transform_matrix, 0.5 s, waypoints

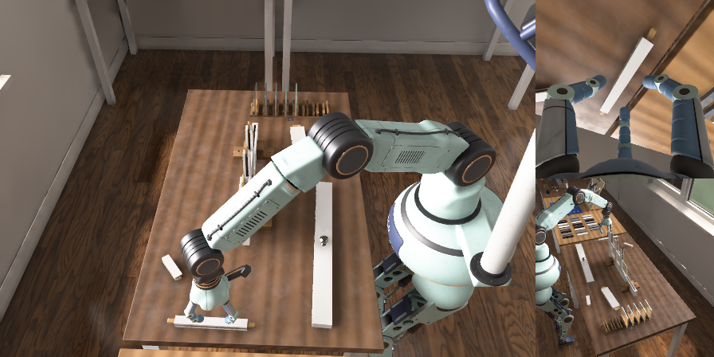R 560 280 77, -2 -2 -100, 2 100 -2, 60, tips 0 -38 147, 33 19 147, -33 19 146. Base. Camera 414 805 1097, 2 -69 -72, -100 -3 0
matrix: -0.999 0.024 -0.021 0.560 0.024 1.000 -0.017 0.280 0.021 -0.017 -1.000 0.077; gripper: 0.060; thumb: 0.000 -0.038 0.147; index: 0.033 0.019 0.147; middle: -0.033 0.019 0.146
base: 0.000 0.000 0.000

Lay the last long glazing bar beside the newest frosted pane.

matrix: -1.000 0.022 -0.007 0.559 0.022 1.000 -0.001 0.286 0.007 -0.001 -1.000 0.018; index: 0.032 0.019 0.147; middle: -0.033 0.019 0.147
